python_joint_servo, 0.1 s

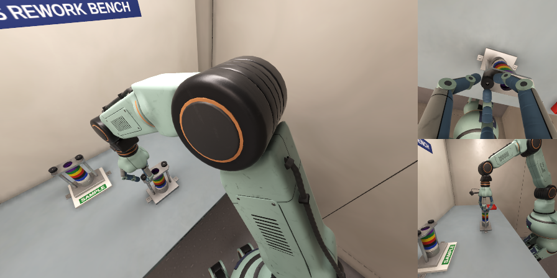R joints -32 21 93 -5 58 120, 426 267 1018, 1 0 -100, 8 -100 0, 27, tips 0 -22 146, 18 11 147, -19 11 146. Torso joints 263. Base. Camera 47 175 1515, 64 -31 -70, -43 -90 0
arm.servo_j([-0.560, 0.368, 1.630, -0.095, 1.011, 2.094])
arm.gripper.move(0.027)
arm.move_thumb(0.000, -0.022, 0.146)
arm.move_index(0.018, 0.011, 0.147)
arm.move_middle(-0.019, 0.011, 0.146)
torso.move(0.263)
base.move(0.000, 0.000, 0.000)

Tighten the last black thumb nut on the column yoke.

arm.servo_j([-0.561, 0.368, 1.631, -0.097, 1.010, 1.574])
arm.gripper.move(0.029)
arm.move_index(0.019, 0.011, 0.147)
arm.move_middle(-0.019, 0.010, 0.146)
